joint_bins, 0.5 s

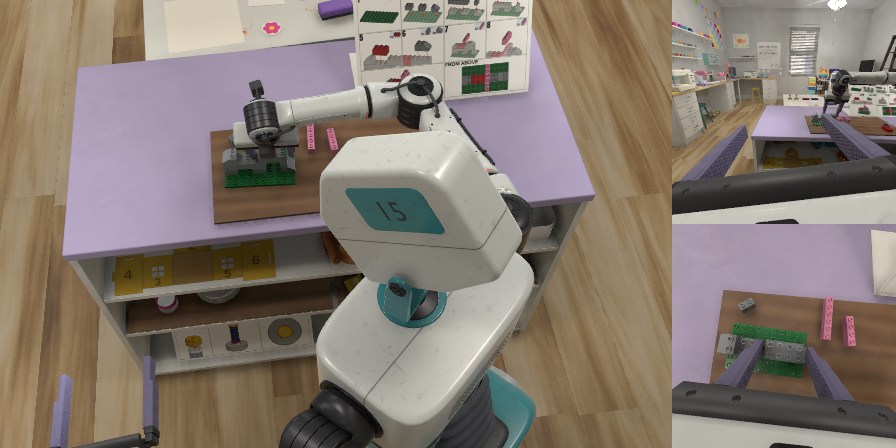R joints 89 31 -89 82 -115 93 97, 603 -239 876, 28 -30 -91, -74 -68 0, 73. L joints -12 36 56 123 -67 76 -29, 395 355 1065, 74 -67 -10, -65 -74 16, 128. Torso joints 293. Base. Camera -164 439 2182, 35 -40 -85, -77 -64 -1

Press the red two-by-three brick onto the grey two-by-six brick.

143 173 135 190 145 147 133 82 129 127 128 128 127 129 128 255 129 128 128 128
